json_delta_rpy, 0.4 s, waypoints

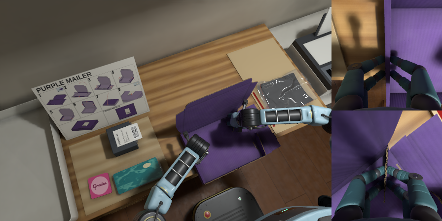R 513 -109 22, 22 -15 -96, -59 -81 -1, 0, tips 19 -6 127, 19 6 127, -19 4 130, -19 -8 130. L 443 158 33, 1 -1 -100, -1 -100 1, 8, tips 19 13 127, 19 -11 128, -19 -11 128, -19 14 128. Base. Camera 320 331 1030, 35 -14 -93, -39 -92 0

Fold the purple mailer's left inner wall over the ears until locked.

{"right": {"position": {"x": -0.7, "y": -2.7, "z": -14.4}, "rotation": {"roll": 0.4, "pitch": 2.2, "yaw": 0.5}, "thumb": {"thumb_x": -0.1, "thumb_y": 24.0, "thumb_z": -15.6}, "index": {"index_x": 0.0, "index_y": -35.0, "index_z": -27.7}, "middle": {"middle_x": 0.0, "middle_y": -37.0, "middle_z": -34.0}, "ring": {"ring_x": 0.0, "ring_y": 39.9, "ring_z": -33.9}}, "left": {"position": {"x": 0.5, "y": 19.6, "z": 28.6}, "rotation": {"roll": 0.7, "pitch": 0.0, "yaw": 0.1}, "grip": 0.07, "thumb": {"thumb_x": 0.0, "thumb_y": -2.5, "thumb_z": -0.9}, "index": {"index_x": 0.0, "index_y": -0.4, "index_z": -0.3}, "middle": {"middle_x": 0.0, "middle_y": -0.4, "middle_z": -0.3}, "ring": {"ring_x": 0.0, "ring_y": -3.2, "ring_z": -1.9}}, "base": {"forward": 0.1, "left": 0.0, "turn_left": 0.0}}
